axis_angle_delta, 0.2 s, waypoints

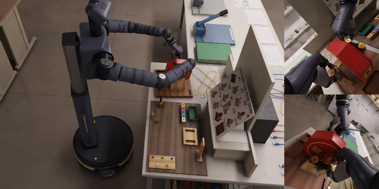R 646 -15 178, 0 2 -100, 28 96 2, 9, tips 16 30 124, 15 63 125, 7 45 63, -10 43 56, -22 42 51. L 624 142 192, -8 -3 -100, -88 47 5, 10, tips 15 -30 124, 15 -63 125, 6 -45 62, -11 -43 56, -22 -42 51. Base. Camera 45 -1425 1535, 14 67 -73, 98 -18 2

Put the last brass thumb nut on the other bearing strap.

right position: 0.0 0.0 -0.1; rotation: -0.37 0.90 -0.21 0.1; gripper: 0.0; thumb: 0.1 1.1 -0.3; index: 0.1 -0.9 -0.3; middle: 0.0 0.0 0.0; ring: 0.0 0.0 0.0; little: 0.0 0.0 0.1
left position: 0.8 -0.2 -0.1; rotation: -0.03 -0.09 -1.00 22.3; gripper: 0.0; thumb: 0.1 -0.9 -0.2; index: 0.2 0.9 -0.3; middle: 0.0 0.1 0.1; ring: 0.0 0.0 0.0; little: 0.1 0.1 0.1
base: 0.0 0.0 0.0
